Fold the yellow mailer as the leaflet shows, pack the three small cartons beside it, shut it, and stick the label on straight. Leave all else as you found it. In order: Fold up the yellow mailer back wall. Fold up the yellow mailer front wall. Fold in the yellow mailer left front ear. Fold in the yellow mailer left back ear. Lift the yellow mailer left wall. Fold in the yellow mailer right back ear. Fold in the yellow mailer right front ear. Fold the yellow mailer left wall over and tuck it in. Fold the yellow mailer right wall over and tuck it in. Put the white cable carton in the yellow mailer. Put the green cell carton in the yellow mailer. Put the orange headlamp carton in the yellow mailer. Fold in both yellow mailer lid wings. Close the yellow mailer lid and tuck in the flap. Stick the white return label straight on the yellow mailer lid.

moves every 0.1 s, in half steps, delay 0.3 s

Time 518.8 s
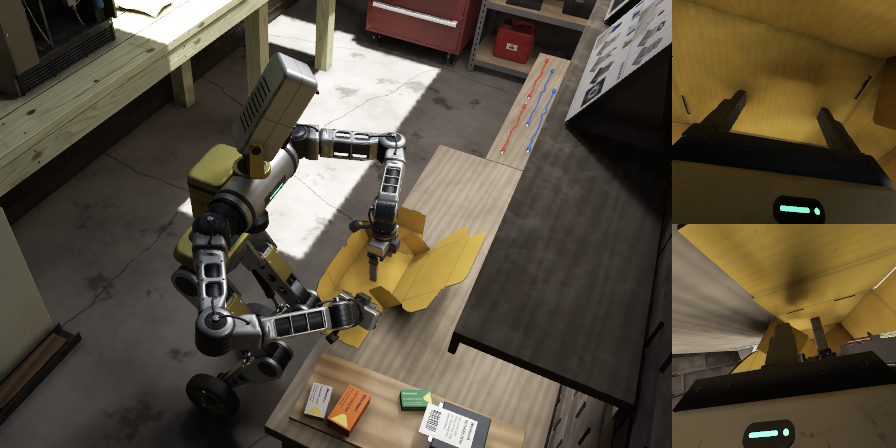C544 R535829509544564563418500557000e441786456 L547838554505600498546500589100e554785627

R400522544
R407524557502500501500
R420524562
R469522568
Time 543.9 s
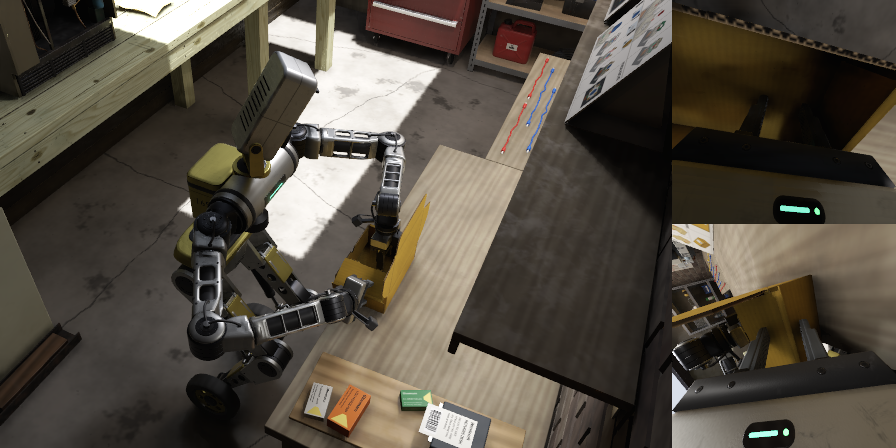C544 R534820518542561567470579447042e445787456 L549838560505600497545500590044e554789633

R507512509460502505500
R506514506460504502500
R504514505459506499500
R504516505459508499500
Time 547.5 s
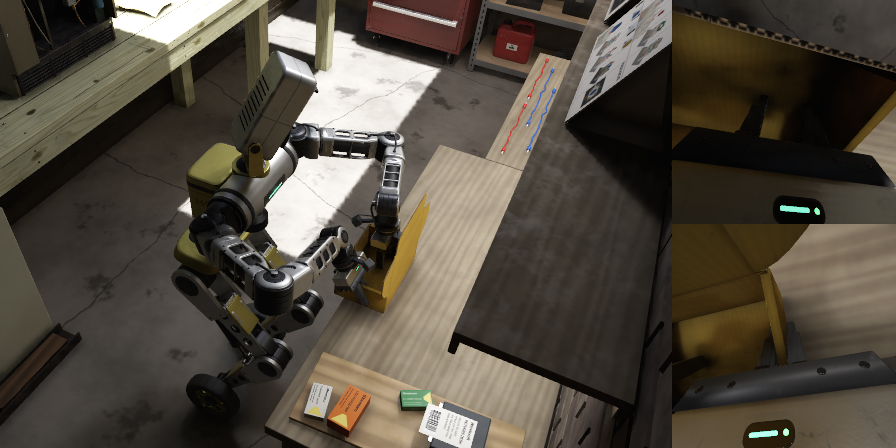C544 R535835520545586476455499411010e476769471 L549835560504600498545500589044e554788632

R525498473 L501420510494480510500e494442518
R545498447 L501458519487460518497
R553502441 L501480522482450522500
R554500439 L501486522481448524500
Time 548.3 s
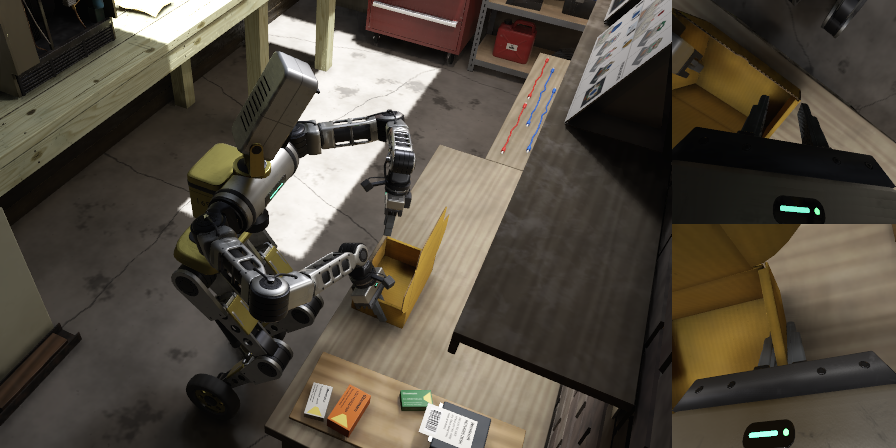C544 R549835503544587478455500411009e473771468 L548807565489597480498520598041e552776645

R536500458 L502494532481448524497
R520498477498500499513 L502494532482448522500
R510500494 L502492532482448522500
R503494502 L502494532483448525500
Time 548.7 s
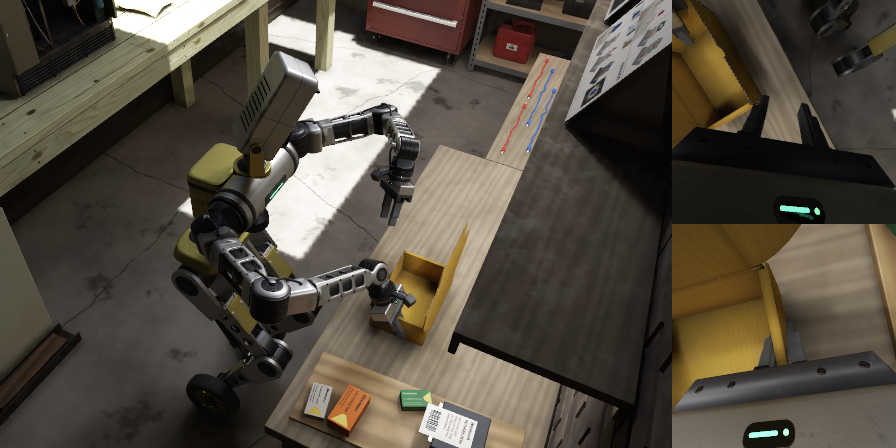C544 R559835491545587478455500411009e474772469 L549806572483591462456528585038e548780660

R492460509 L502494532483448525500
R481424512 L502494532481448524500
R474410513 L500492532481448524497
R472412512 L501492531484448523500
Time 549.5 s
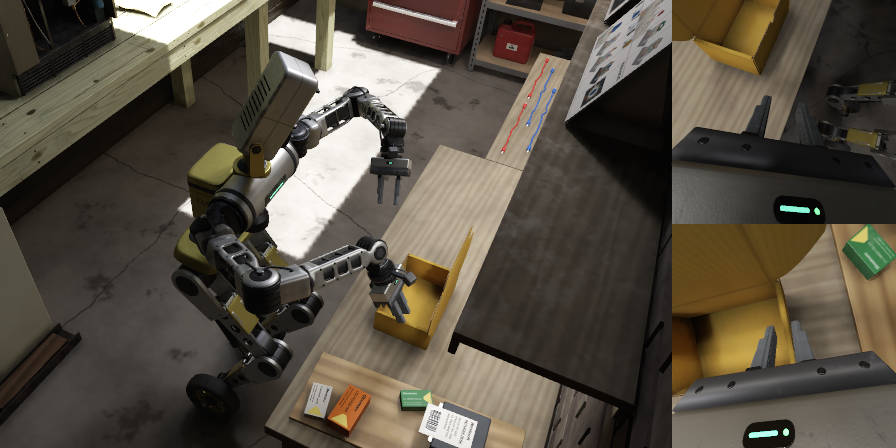C544 R554812494545586477455500411022e468762468 L550802586499572430402515516035e526783689

R386486482503498506500 L502496517490470513500
R382490480503498506513
R382492480504498509500 L500500500
R390492482504498509500
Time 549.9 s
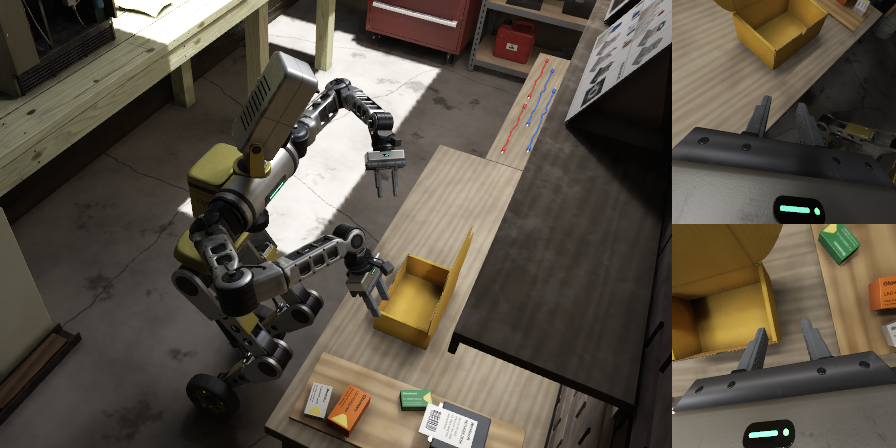C544 R537806492543588479456500410047e457760464 L550801591513564425401501483035e515782696

R433496488501498505500
R479500497
hold
hold
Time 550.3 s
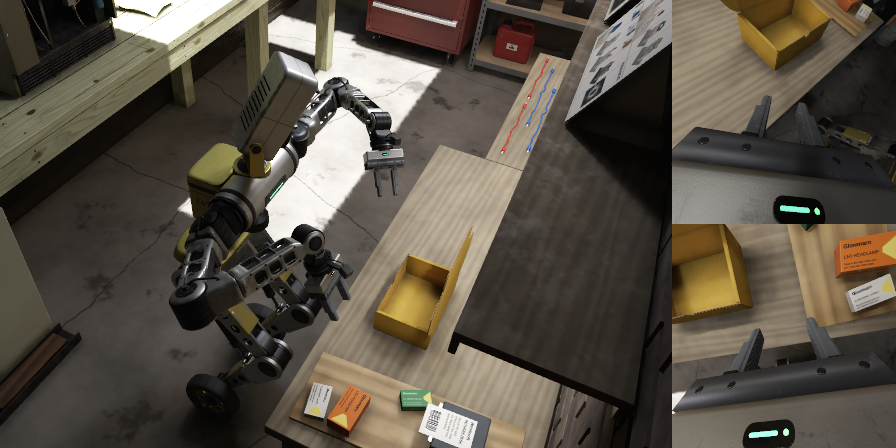C544 R513803488539590482458500409060e434764458 L550801591514564424402500482035e513782697

hold
hold
R498500499
L499500502
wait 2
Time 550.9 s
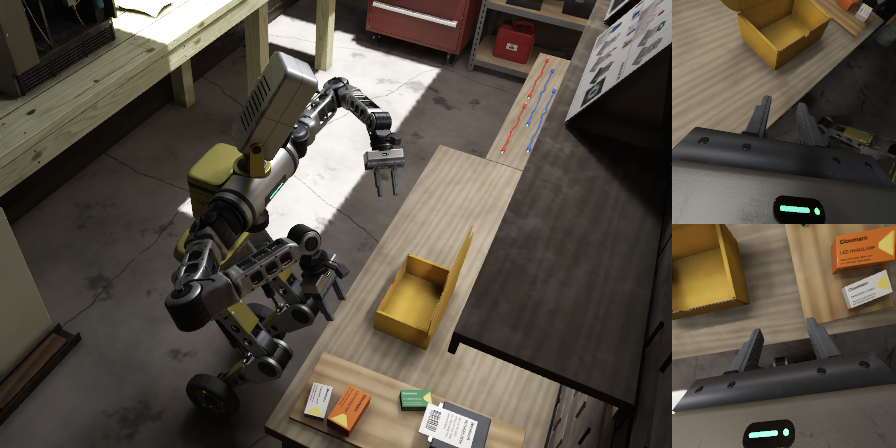C544 R512803488539591482458500409060e432765458 L550801591514564424402500482035e514782697

hold
B504500499
B516500495
B530500491
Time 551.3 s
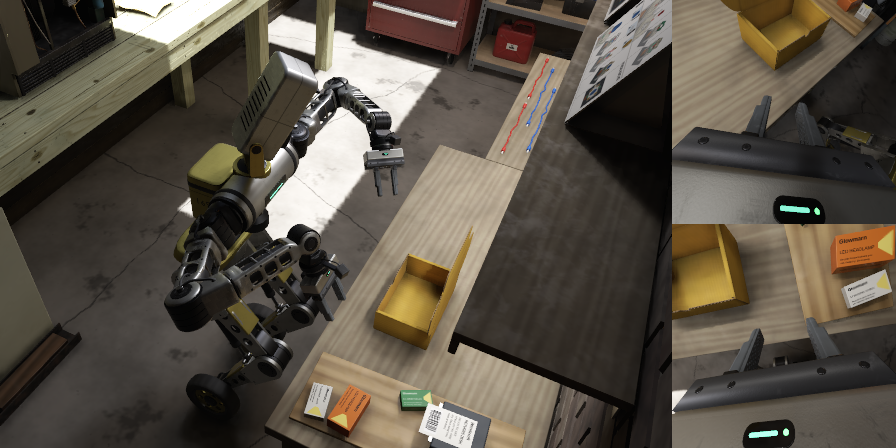C544 R512803488538591482458500409060e432765458 L550801592514564424402500482035e513782697

B537500489
B532500491
B517500495
hold
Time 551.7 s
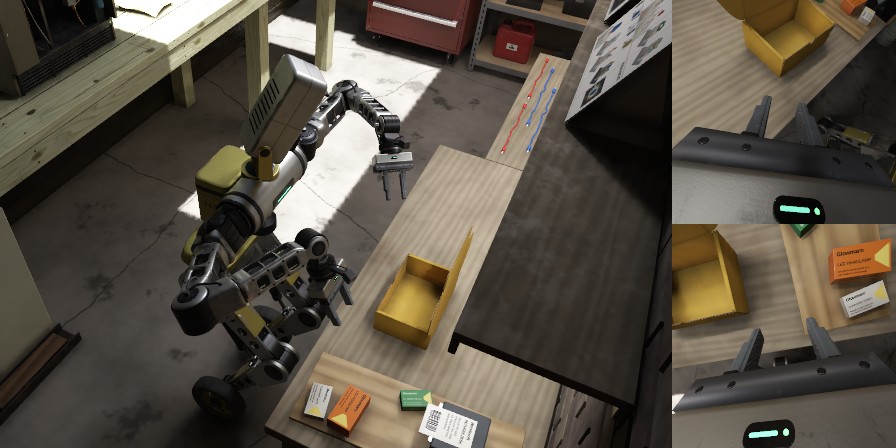C544 R520804482538591481456500410060e439765453 L560801584512564424401500484035e526782691

hold
hold
hold
hold
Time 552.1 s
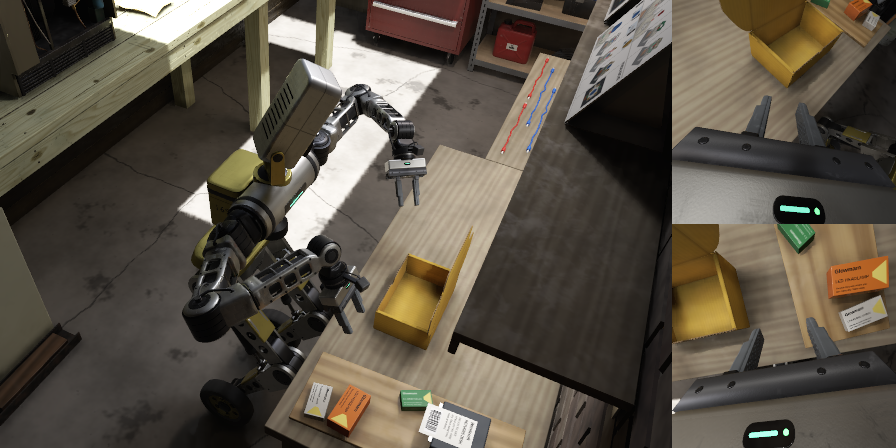C544 R522803480538591481455500411060e442765451 L564801582511564424401500485035e531782688

R494504487503528502504
R486506476510558503508
R484508472510566503500
R484508472510566503505
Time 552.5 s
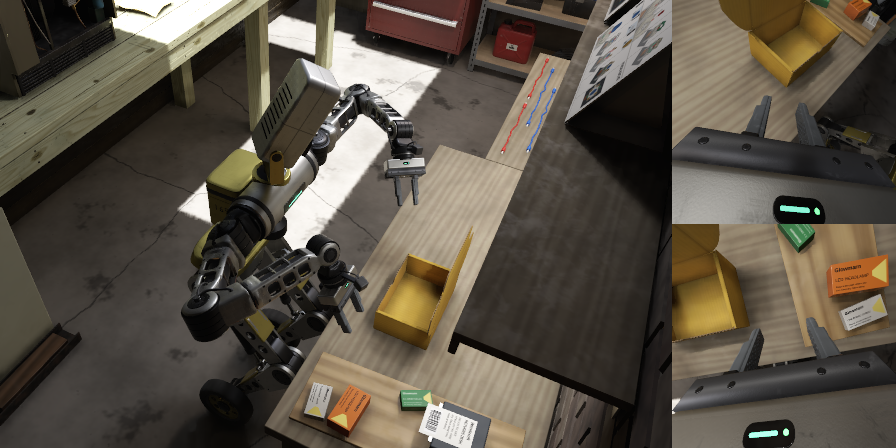C544 R522804478536591479447501415064e442765452 L564801582512564424401500485035e531782688

R484508472511566504500
R485508470510566506504e512490503
R484508472509566505500e511486504
R484508472510568503505
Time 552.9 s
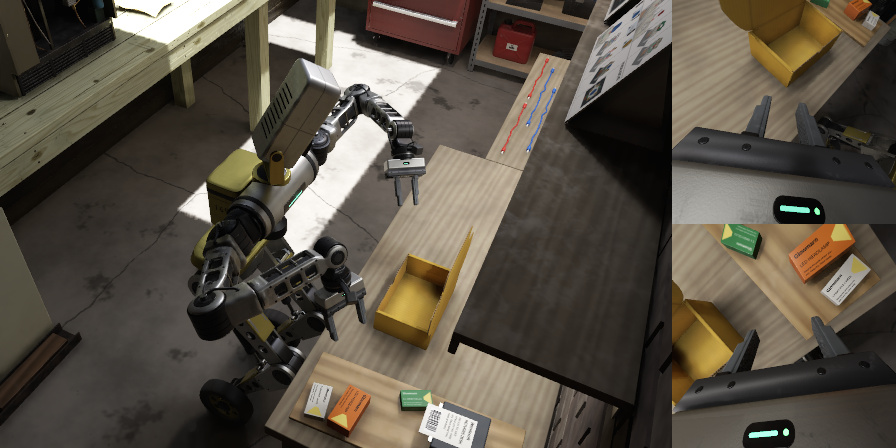C544 R518805472520594472412505452073e445764452 L564801582512564424401500485035e531782688

R484508472510568503500
R484508472510566503504
R484508472511566502500
R483508469509566501504
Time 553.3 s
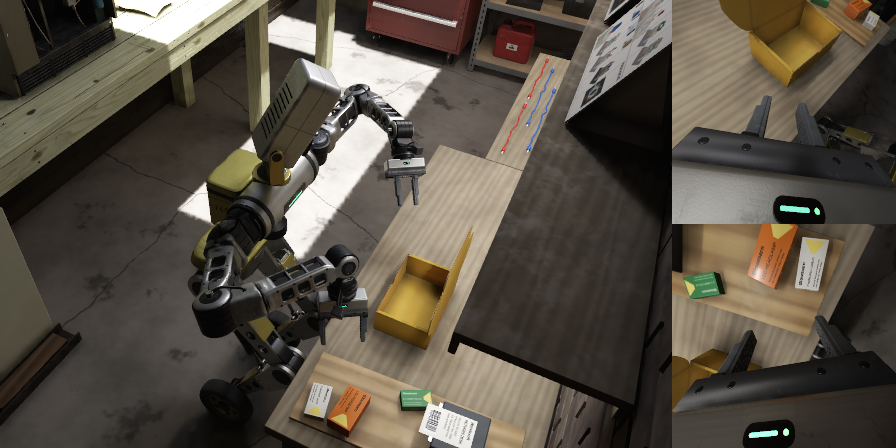C544 R515807467504596473400503496082e447763452 L564801582512564424401500485035e531782688

R484508472507566495500
R484508472505566491505
R484508472503566490500e478506499
R484508472503566490504
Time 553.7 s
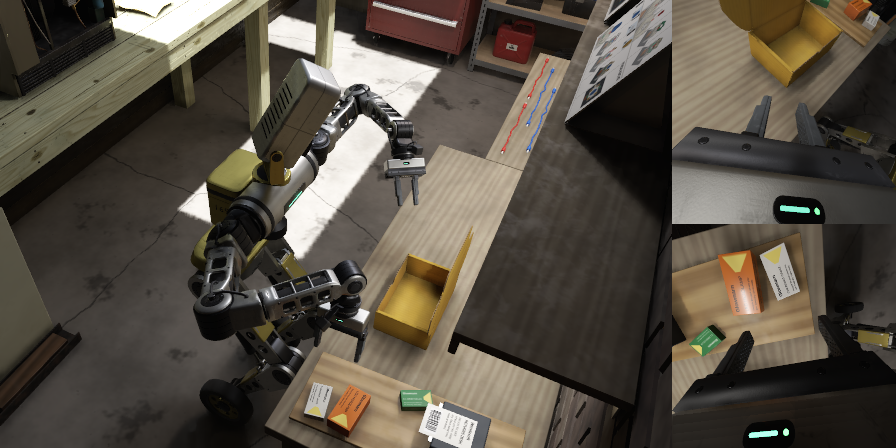C544 R512809460492598482411501546090e447764452 L564801582512564424401500485035e531782688

R484506472504566489500
R484508472506566490505
R486508473505564491500
R486508476503566490504
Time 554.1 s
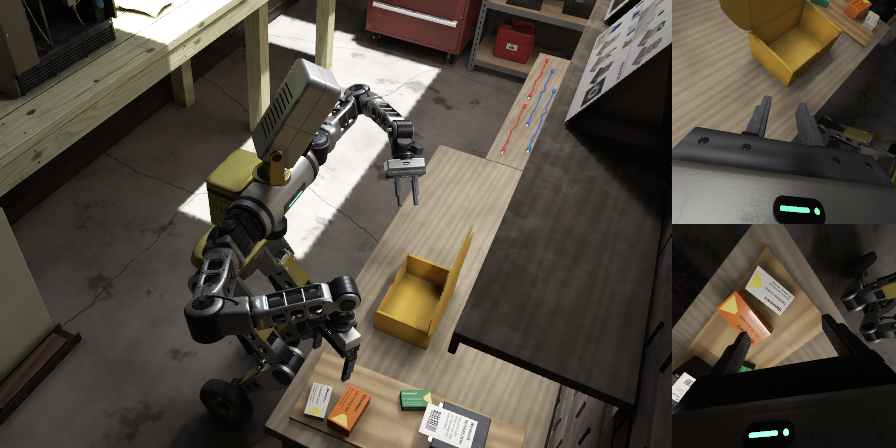C544 R507811453492599491452504587099e441768451 L564801582511564424401500485035e531782688

R489510480503566490500
R489514480505562491500
R490538478504546493500
R487558479502528497500
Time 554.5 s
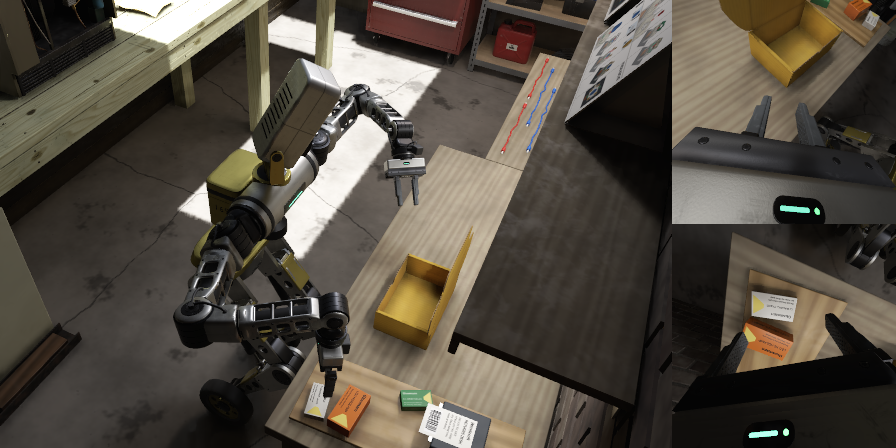C544 R504813448497600497501503600108e435771451 L564801582512564424401500485035e531782688

R491542488501514498500
R498514496
hold
hold
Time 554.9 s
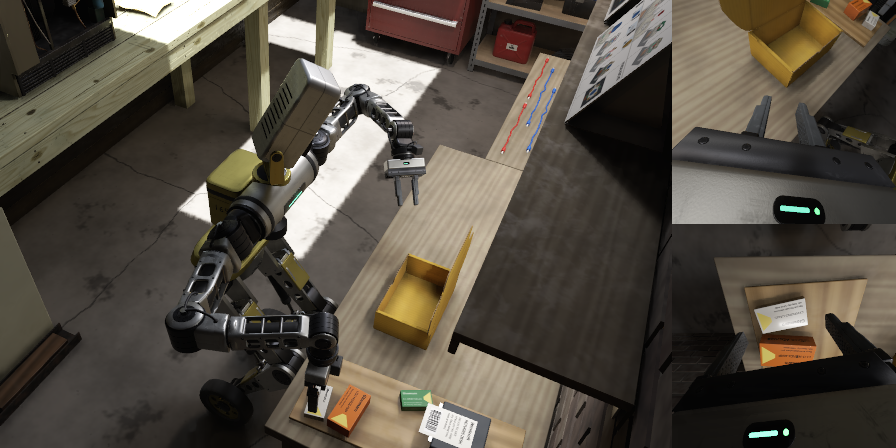C544 R502821444499600500525500597108e432775451 L564801582511564424401500485035e531782688

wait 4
R501534498e497500501
R501566498
R501562498
R500542500
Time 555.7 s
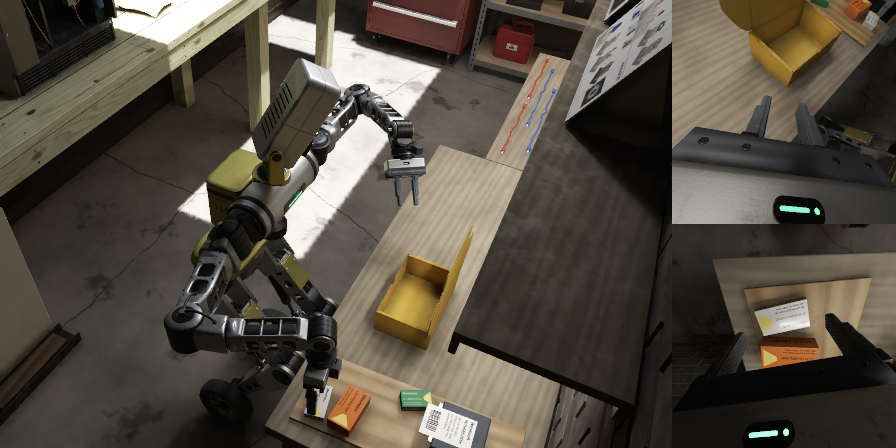C544 R502823444500600500526500597108e431775451 L564801582512564424401500485035e531782688

R500520500
R500506500
hold
R500500500500500500471
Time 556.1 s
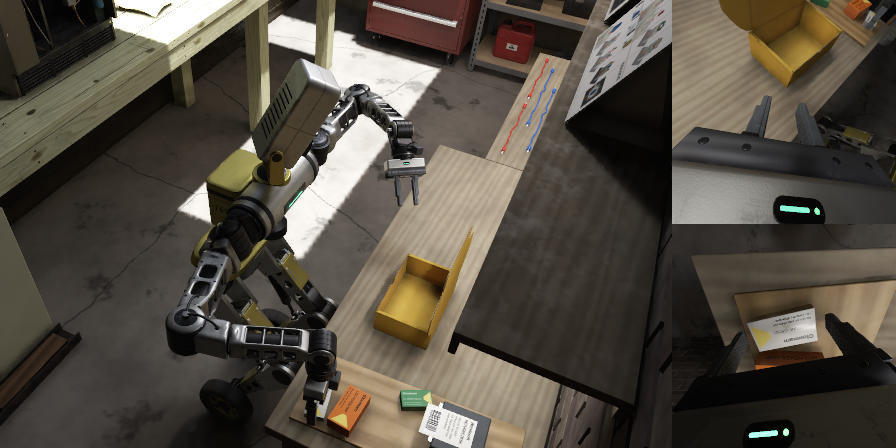C544 R502835443500600500526500597108e431777451 L564801582512564424401500485035e531782688

hold
hold
hold
hold
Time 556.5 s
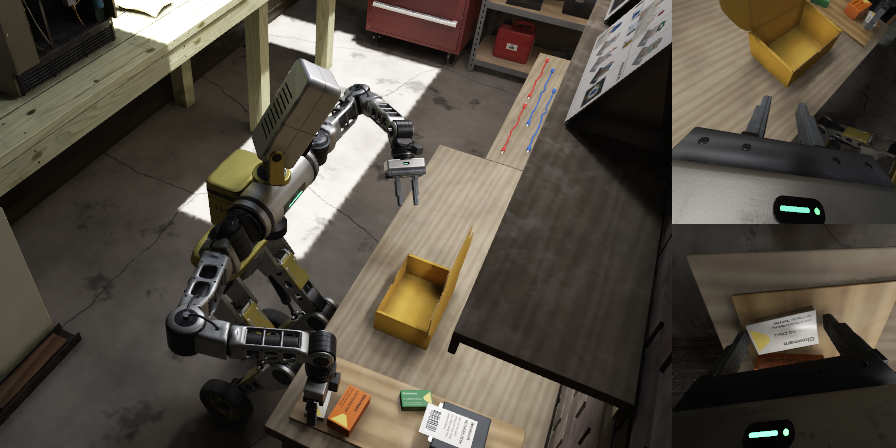C544 R502835443500600500526500597084e431777451 L564801582512564424401500485035e531782688

R500500500500500500494
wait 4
R499498502
hold
hold
hold
R500486500
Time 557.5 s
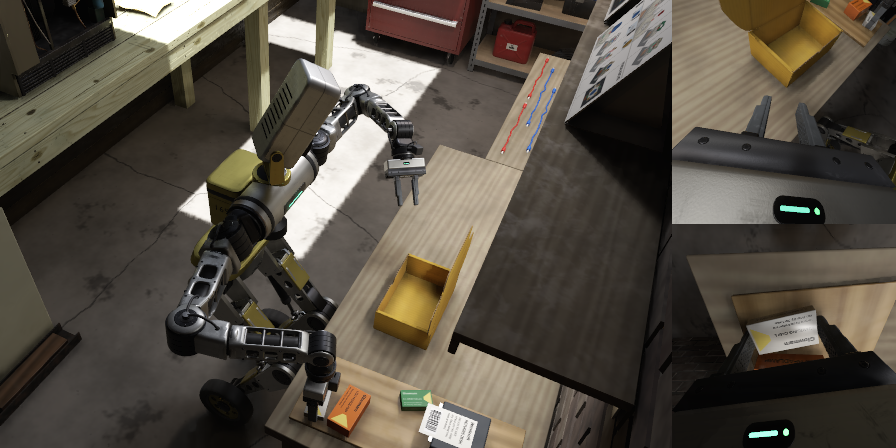C544 R502835443500600500526500597083e430777451 L564801582512564424401500485035e531782688

R500466500
R504426505
R508396510500496500500
R520412526500474500500
R532450540500450500500e532466500
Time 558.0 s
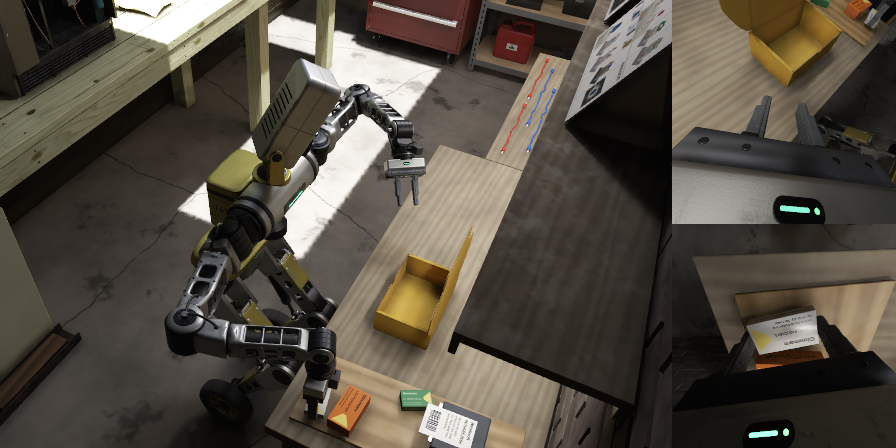C544 R502829444500600500526500597083e431776451 L564801582512564424401500485035e531782688

R541478549499436502500e539470500
R546490557500430500500
R548498561502428501500
R550498562500428500500
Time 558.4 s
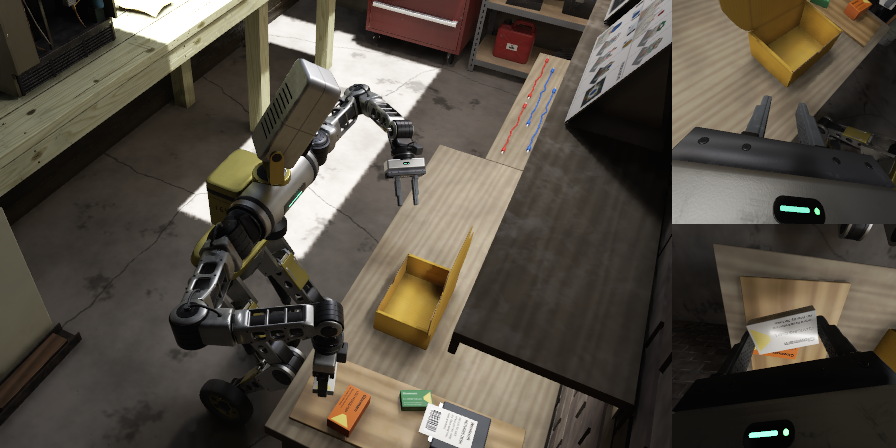C544 R506814449500600500506500600083e435771451 L564801582512564424401500485035e531782688

R551498563501428498500
R549498563500428500500e557480510
R550498562500428500500e559478514
R551498560500428500500
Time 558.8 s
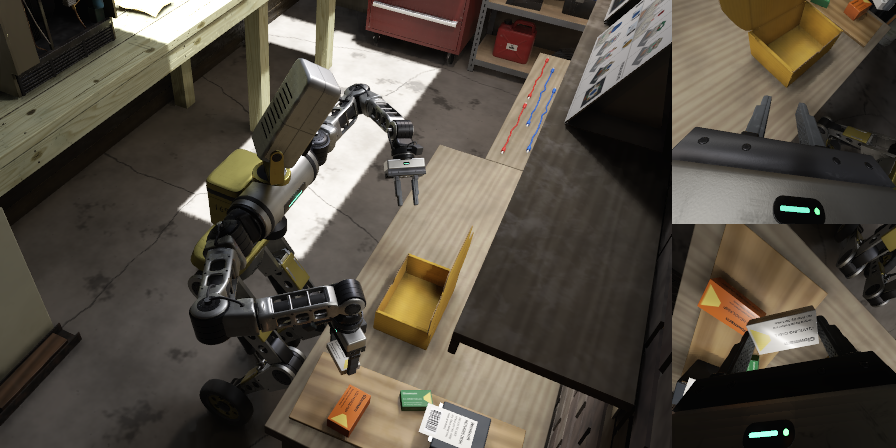C544 R518812464500600499447500585083e450766452 L564801582512564424401500485035e531782688

R553498559501428498500
R555500556503428499500
R556502554500428500500
R558502551500430500500
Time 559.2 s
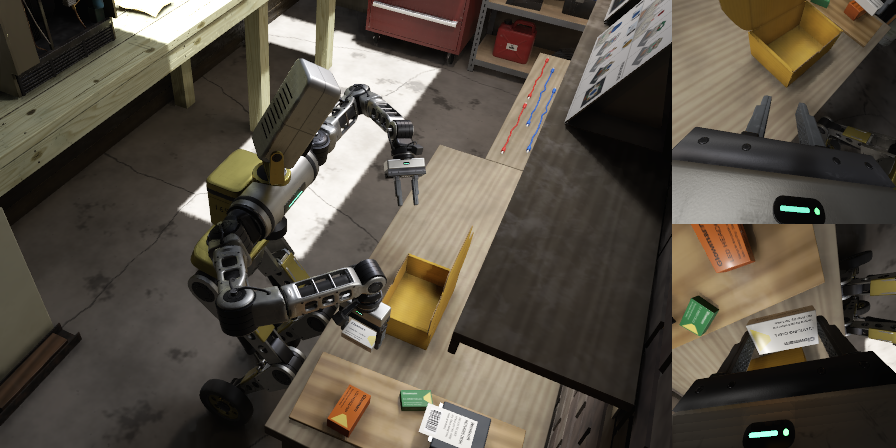C544 R530812477500600499410500543083e464762455 L564801582512564424401500485035e531782688

R561502550500430500500
R562502548501428498500e565500536
R562502548501426498500e562498541
R562502548500428500500
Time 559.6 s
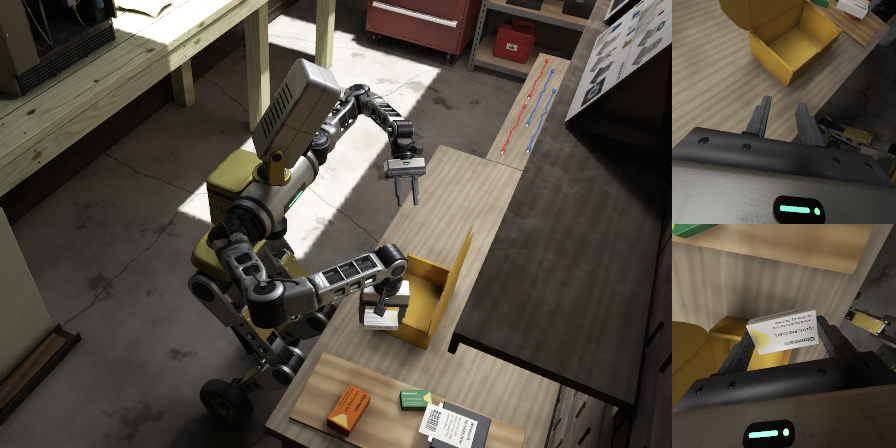C544 R543812489499600500401499489083e479762461 L564801582512564424401500485035e531782688

R561504547498428499500
R557504545499430497500
R552514542501438498500
R546522536500450500500
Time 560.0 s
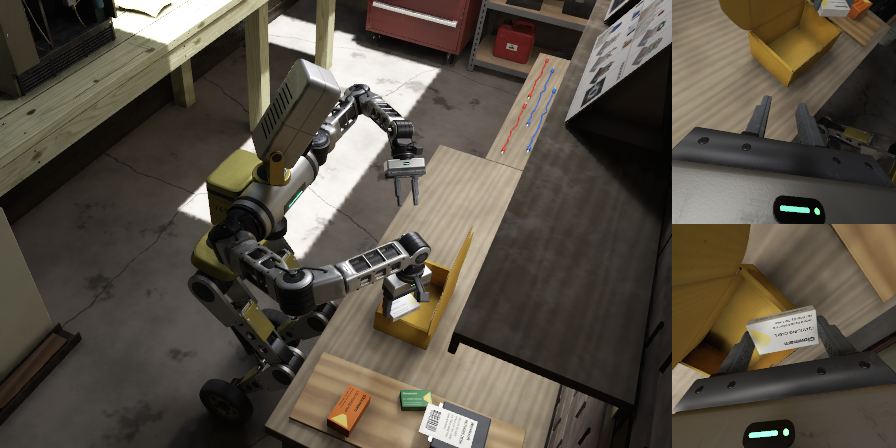C544 R557812500499600500422499438083e493763471 L564801582512564424401500485035e531782688

R527516521500472500500
R509504505
R500500500501498498500
hold
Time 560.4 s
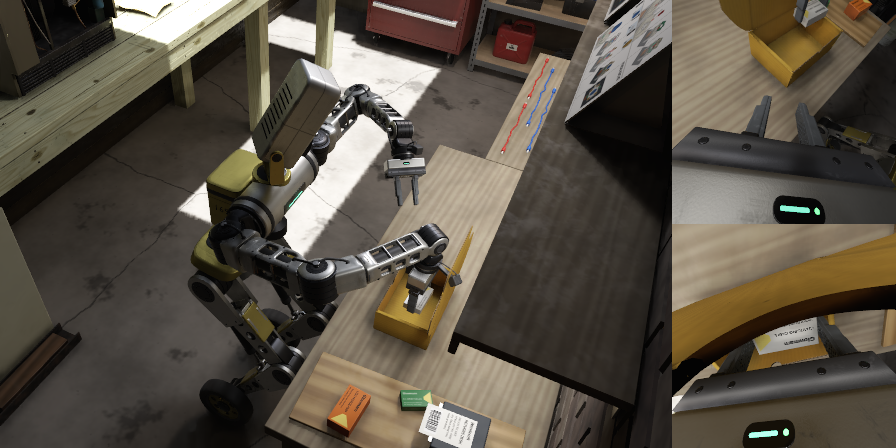C544 R567815508499600500452500412083e501766479 L564801582512564424401500485035e531782688

hold
hold
hold
R501526498
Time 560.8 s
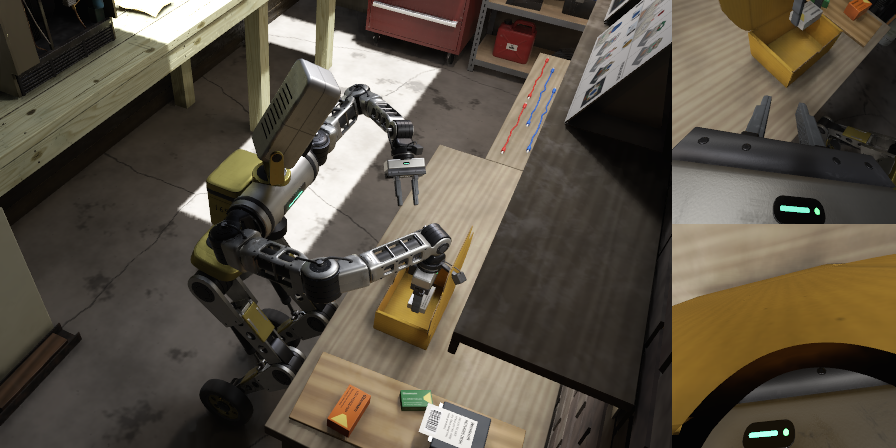C544 R568816509500600500456500410083e502766480 L564801582511564424401500485035e531782688

R501554498500502500500
R501564498
R500560500
R500550500
R501540498
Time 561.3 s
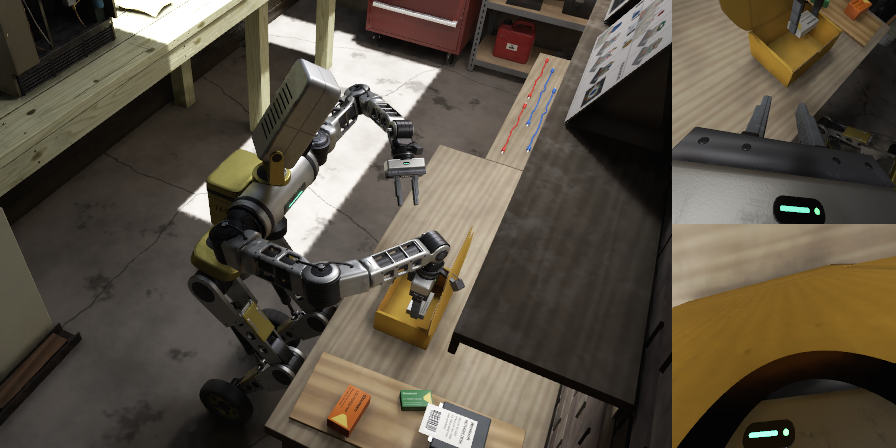C544 R568826509500600500455500411083e502771478 L564801582512564424401500485035e531782688

R500528500
R500518500
hold
R500502500
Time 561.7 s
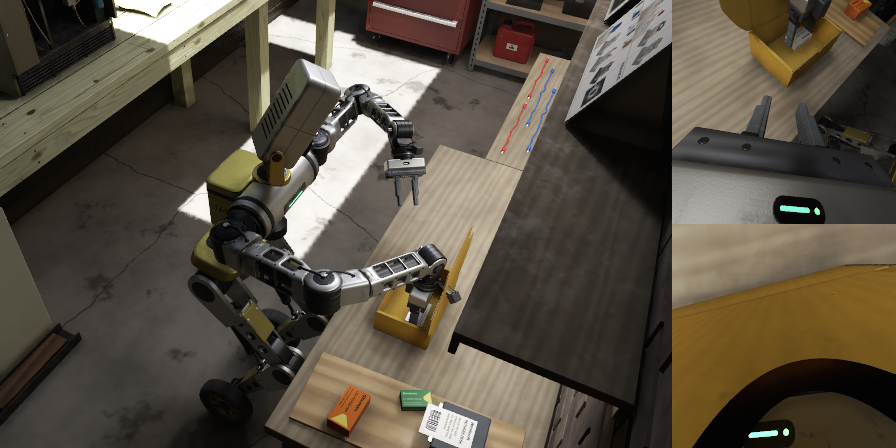C544 R568834509500600500455500411083e503775478 L564801582512564424401500485035e531782688

hold
hold
R500500500500500500510
R500500500500500500509
hold
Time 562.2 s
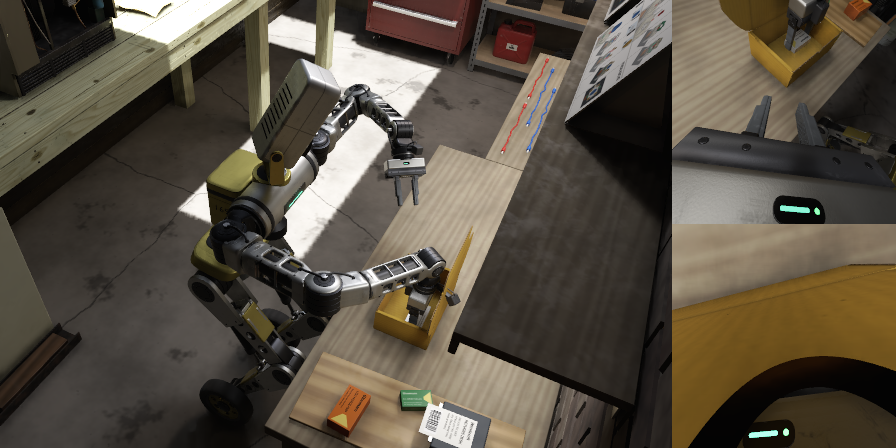C544 R568836509500600500455500411083e503776478 L564801582512564424401500485035e531782688

hold
R500482500
R500450500
R498418496e495454504
R493398491
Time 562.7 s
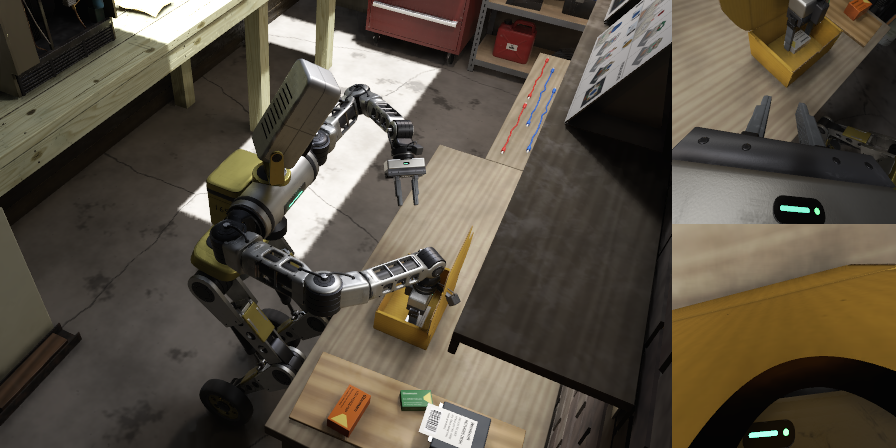C544 R568836509500600500455500411092e503775478 L564801582512564424401500485035e531782688

R475408471
R448442439
R428472416499502502500
R424488409499506502500
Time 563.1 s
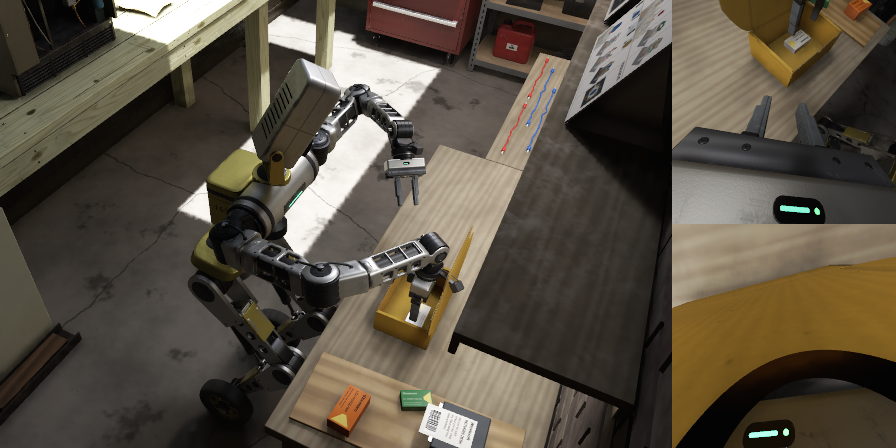C544 R567817507500600500455500411092e499765477 L564801582511564424401500485035e531782688

R424496409500516500500
R422496408500532500500e411504446
R436498404500548500503e421498461
R460502402501556503500e447504476
